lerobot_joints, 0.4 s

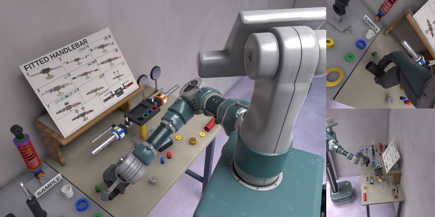R joints 65 44 -102 113 23 -79 94, 489 -125 93, -2 -11 -99, 98 -18 0, 23, tips 15 28 124, 23 66 125, 7 66 125, -10 42 56, -22 41 51. Torso joints 769. Base. Camera 45 302 924, 38 -68 -62, -88 -46 -3
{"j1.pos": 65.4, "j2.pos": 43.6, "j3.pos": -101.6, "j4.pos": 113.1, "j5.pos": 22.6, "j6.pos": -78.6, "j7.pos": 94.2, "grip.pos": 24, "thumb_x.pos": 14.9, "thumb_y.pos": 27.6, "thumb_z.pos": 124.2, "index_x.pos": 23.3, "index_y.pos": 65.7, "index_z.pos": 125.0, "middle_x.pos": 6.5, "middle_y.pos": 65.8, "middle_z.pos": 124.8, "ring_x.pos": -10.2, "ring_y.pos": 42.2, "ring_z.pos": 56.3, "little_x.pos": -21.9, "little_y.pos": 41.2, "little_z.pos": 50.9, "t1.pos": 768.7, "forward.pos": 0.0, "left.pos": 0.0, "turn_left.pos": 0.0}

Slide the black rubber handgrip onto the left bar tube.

{"j1.pos": 72.2, "j2.pos": 39.0, "j3.pos": -94.8, "j4.pos": 98.3, "j5.pos": 35.3, "j6.pos": -67.7, "j7.pos": 84.6, "grip.pos": 9, "thumb_x.pos": 15.4, "thumb_y.pos": 38.5, "thumb_z.pos": 121.0, "index_x.pos": 22.9, "index_y.pos": 61.0, "index_z.pos": 123.9, "middle_x.pos": 6.3, "middle_y.pos": 61.1, "middle_z.pos": 123.2, "ring_x.pos": -10.2, "ring_y.pos": 42.6, "ring_z.pos": 55.9, "little_x.pos": -21.6, "little_y.pos": 41.6, "little_z.pos": 50.5, "t1.pos": 768.0, "forward.pos": 0.0, "left.pos": -0.2, "turn_left.pos": 0.0}
